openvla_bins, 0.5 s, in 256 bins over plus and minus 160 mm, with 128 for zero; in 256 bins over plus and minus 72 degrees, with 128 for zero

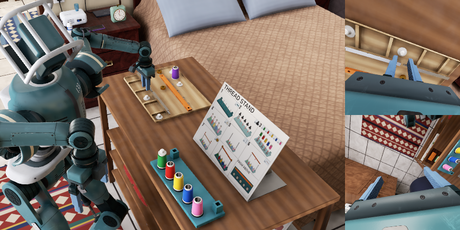R -220 212 1136, 0 80 60, 43 -54 72, 110. L -133 -146 2094, -1 79 61, -53 -52 67, 28. Base. Camera 1220, 0 -80 -60

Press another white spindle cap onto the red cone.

128 128 128 128 128 128 255 129 149 144 128 129 129 64 128 128 128
